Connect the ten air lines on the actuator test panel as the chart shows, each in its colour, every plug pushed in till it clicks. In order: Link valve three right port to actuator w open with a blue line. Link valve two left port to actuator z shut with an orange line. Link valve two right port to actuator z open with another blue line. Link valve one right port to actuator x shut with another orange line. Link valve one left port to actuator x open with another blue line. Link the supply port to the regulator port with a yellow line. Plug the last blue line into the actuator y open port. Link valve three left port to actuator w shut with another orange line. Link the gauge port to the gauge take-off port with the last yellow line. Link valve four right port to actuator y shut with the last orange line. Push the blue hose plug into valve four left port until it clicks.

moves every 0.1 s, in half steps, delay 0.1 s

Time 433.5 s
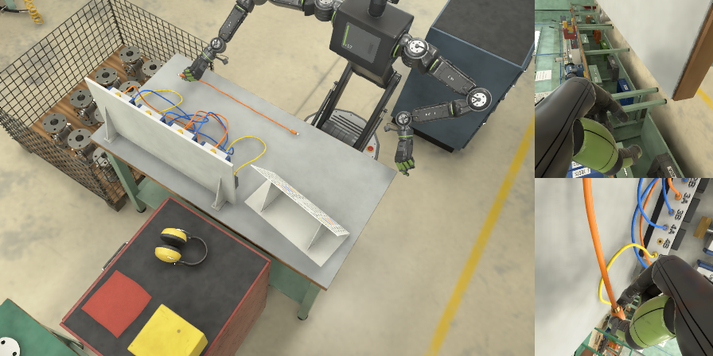C561 R417918618414550512495515401004t516532624i516557626m506545563r490542556l478541551e502848682 L671921497559567454561500579018t515476625i515429626m506456575r490460566l478461559e723847535

R516498495 B502493501
R518496495 B502492501
R518498495 B502492501
R516498497 B502491500
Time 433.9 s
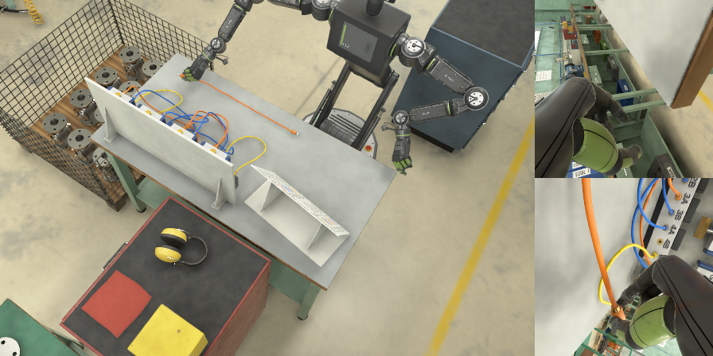C561 R417918618414550511495515401004t516532624i516557626m506545563r490542556l478541551e500847684 L668921498559567455561500579018t515476625i515429626m506456575r490460566l478461559e720847536

R518498495 B503490500
R520498495 B503490500
R520498495 B503490501
R522496493 B503490501
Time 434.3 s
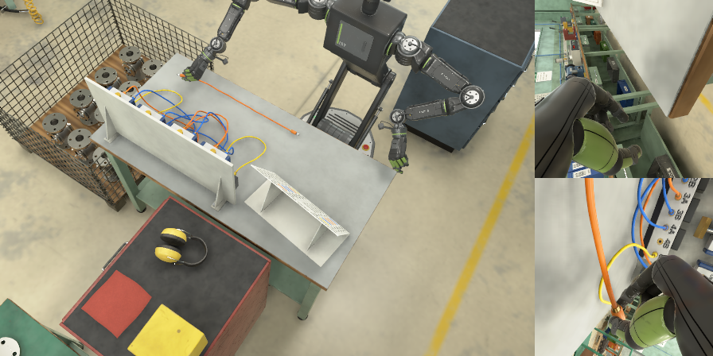C561 R417918618414550512495515401004t516532624i516557626m506545563r490542556l478541551e496847687 L665921499559567455561500579018t515476625i515429626m506456575r490460566l478461559e716847538

R522496493 B503489501
R524498493 B503488501
R524498493 B503488501
R524498493500502500500 B504488500
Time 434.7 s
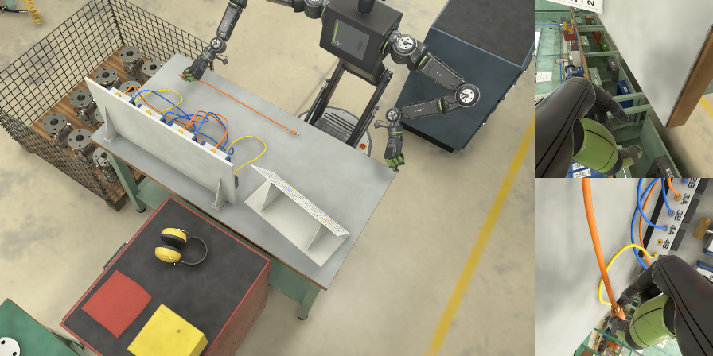C561 R417918618414550511496515401004t516532624i516557626m506545563r490542556l478541551e492847689 L661921501559567455561500579018t515476625i515429626m506456575r490460566l478461559e712847540

R526498493 B504487500
R527498491 B504486501
R527498491 B503486501
R529498492 B504486501
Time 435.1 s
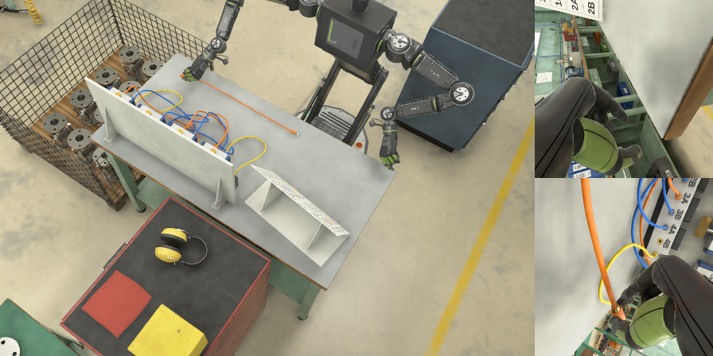C561 R417918618414550512495515401004t516532624i516557626m506545563r490542556l478541551e487846692 L655921503559567455561500579018t515476625i515429626m506456575r490460566l478461559e706847542

R528498494 B504486501
R531498492 B504485501
R531498490e498494500 B504485501
R531498492 B504485501
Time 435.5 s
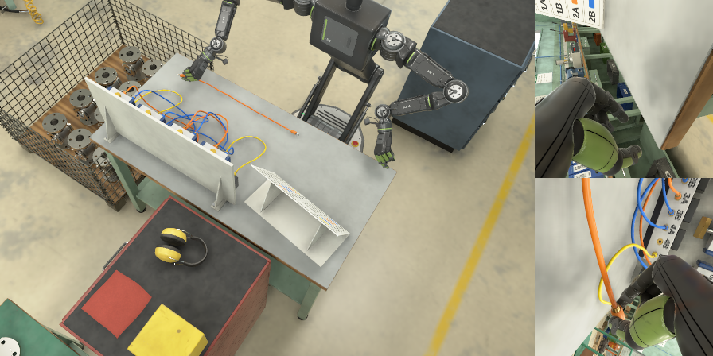C561 R417918618414550512495515401004t516532624i516557626m506545563r490542556l478541551e481846695 L650921505559567455561500580018t515476625i515429626m506456575r490460566l478461559e701847544

R529498492 B504485501
R533500492 B505484501
R533498492 B505484501
R531498490 B504484501
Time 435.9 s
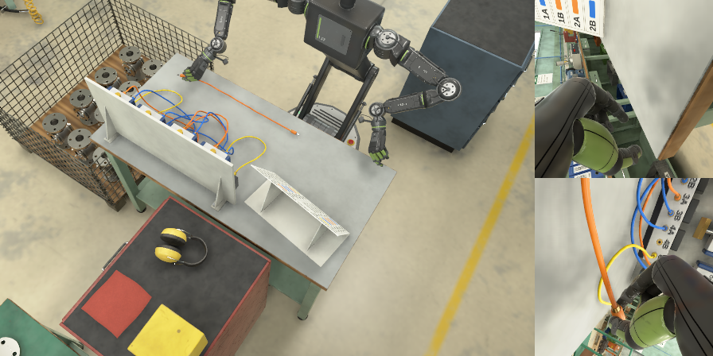C561 R417918618414550511496515401004t516532624i516557626m506545563r490542556l478541551e475846697 L644921508559567455560500580018t515476625i515429626m506456575r490460566l478461559e695847547

R533498490500502500500 B504483501
R535498490 B505483501
R535498492 B505483501
R533498490t500509498 B505483501
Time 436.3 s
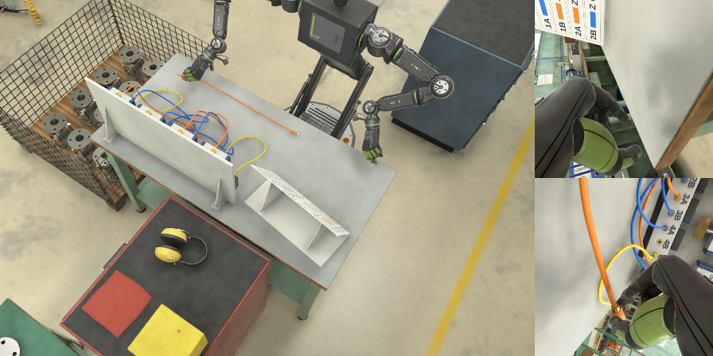C561 R417918618414550512495515401004t516532624i516557626m506545563r490542556l478541551e467846698 L637921511559567455560500580018t515476625i515429626m506456575r490460566l478461559e688847550

R533498488 B505483501
R533498490 B505483501
R535498490 B504483501
R535498490 B504483501
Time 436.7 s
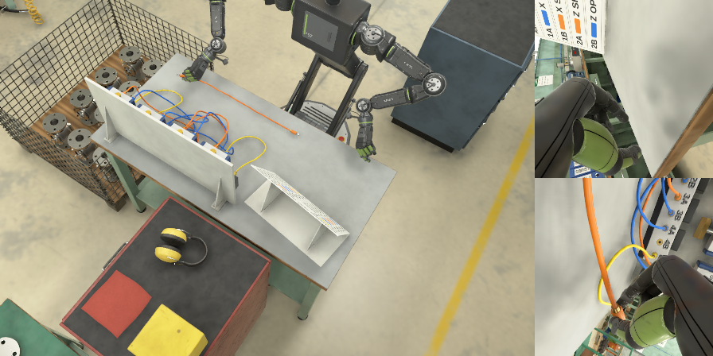C561 R417918617414550512495515401004t515532624i516557626m506545563r490542556l478541551e459847699 L630921513560567456560500580018t515476625i515429626m506456575r490460566l478461559e681847553

R535498492 B505483501
R535498490 B505483501
R533500490500502500500 B505483501
R535498490 B505483501
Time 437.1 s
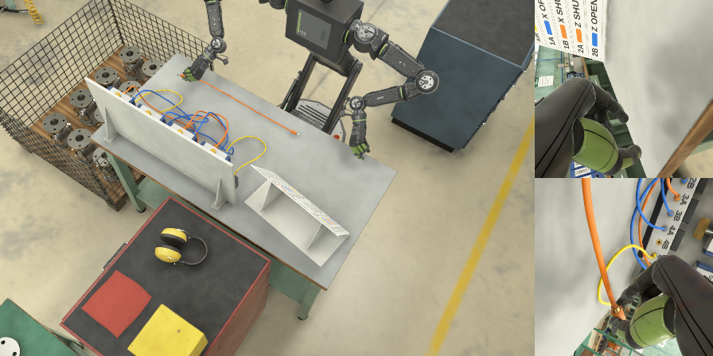C561 R417918618414550511496515401004t515532624i516557626m506545563r490542556l478541551e451848700 L623921516560567456560500580018t515476625i515429626m506456575r490460566l478461559e674847556

R535498492e493498484 B505482501
R533498490 B505483501
R533498490 B505483501
R533500492 B504483501
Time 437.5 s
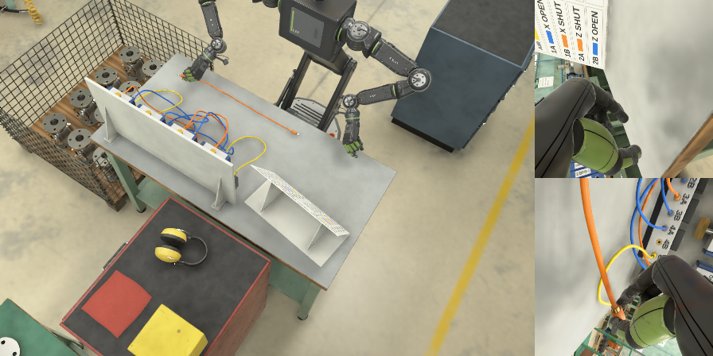C561 R417918617414550512495515401004t515532624i516557626m506545563r490542556l478541551e443848698 L616921519560567456559500581018t515476625i515429626m506456575r490460566l478461559e667847558

R533498490 B504483501
R533498492 B505484501
R533498492 B505484501
R533498490 B504484501
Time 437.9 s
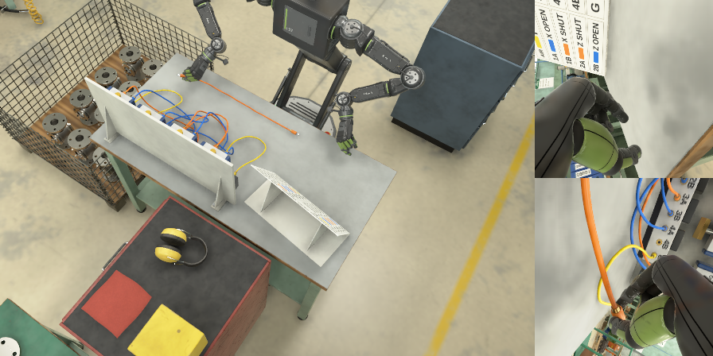C561 R417918618414550512496515401004t515532624i516557626m506545563r490542556l478541551e434850696 L610921521560567456559500581018t515476625i515429626m506456575r490460566l478461559e660847561

R533498490 B504484502
R531498492 B505484501
R531498492498502500500 B505484501
R531500492 B504485501
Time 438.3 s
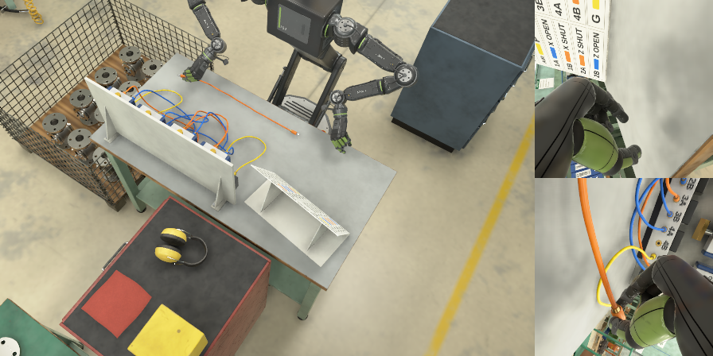C561 R418918617414550511496515401004t515532624i516557626m506545563r490542556l478541551e427852694 L604921524560567456559500581018t515476625i515429626m506456575r490460566l478461559e654847564

R529500492 B504485501
R528498494e498506472 B504485501
R528498494e497506474 B504486501
R526498493e498504472 B504486501
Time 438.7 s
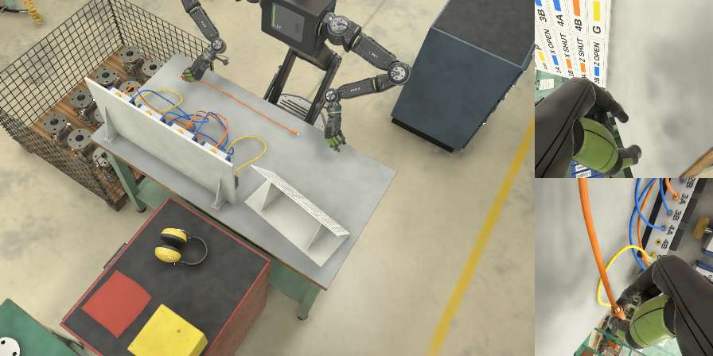C561 R418918617414550511495514401004t515532624i516557626m506545563r490542556l478541551e420854690 L598921526560567457559500581018t515476625i515429626m506456575r490460566l478461559e648847566

R528498494e500508472 B504486501
R527498491 B504487501
R524498493 B503487500
R524498493 B503487500
